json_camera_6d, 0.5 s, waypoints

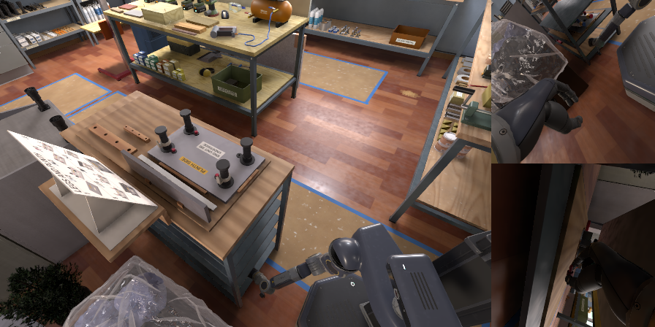R 12 622 1488, 3 -31 95, -100 2 4, 4, tips 15 34 124, 16 61 125, 7 45 65, -10 42 58, -22 41 52. L 244 890 708, 4 66 75, 65 55 -52, 30, tips 15 -24 124, 24 -69 126, 6 -69 125, -10 -40 66, -21 -39 59. Base. Camera 1605, -4 -67 -75
{"right": {"position": [0.012, 0.622, 1.488], "rotation": [0.032, 0.950, 0.311, -0.999, 0.021, 0.039], "gripper": 0.004, "thumb": [0.015, 0.034, 0.124], "index": [0.016, 0.061, 0.125], "middle": [0.007, 0.045, 0.065], "ring": [-0.010, 0.042, 0.058], "little": [-0.022, 0.041, 0.052]}, "left": {"position": [0.244, 0.890, 0.708], "rotation": [0.757, -0.508, 0.410, 0.652, 0.548, -0.524], "gripper": 0.030, "thumb": [0.015, -0.024, 0.124], "index": [0.024, -0.069, 0.126], "middle": [0.006, -0.069, 0.125], "ring": [-0.010, -0.040, 0.066], "little": [-0.021, -0.039, 0.059]}, "base": [0.000, 0.000, 0.000]}

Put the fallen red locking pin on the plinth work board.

{"right": {"position": [0.012, 0.622, 1.486], "rotation": [0.031, 0.950, 0.312, -0.999, 0.020, 0.038], "gripper": 0.000, "thumb": [0.016, 0.042, 0.122], "index": [0.017, 0.054, 0.123], "middle": [0.007, 0.045, 0.065], "ring": [-0.011, 0.042, 0.058], "little": [-0.021, 0.041, 0.053]}, "left": {"position": [0.245, 0.890, 0.707], "rotation": [0.757, -0.508, 0.411, 0.652, 0.549, -0.522], "gripper": 0.030, "thumb": [0.015, -0.024, 0.124], "index": [0.024, -0.070, 0.126], "middle": [0.006, -0.069, 0.125], "ring": [-0.010, -0.040, 0.066], "little": [-0.021, -0.039, 0.059]}, "base": [-0.061, 0.071, 0.002]}
